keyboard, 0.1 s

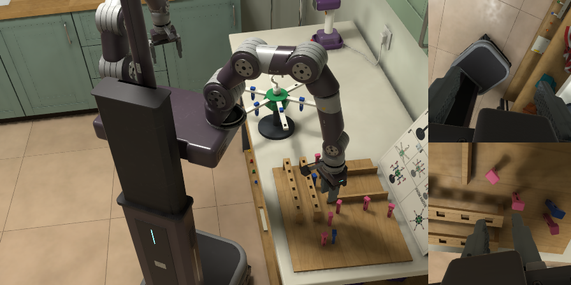R 278 1226 1052, 0 100 1, 39 1 -92, 31. L -268 1090 1693, 0 100 0, 96 0 28, 94. Base. Camera 1363, -5 68 73, 100 7 0

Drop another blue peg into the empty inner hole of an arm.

R> d2 f8 s24 e7
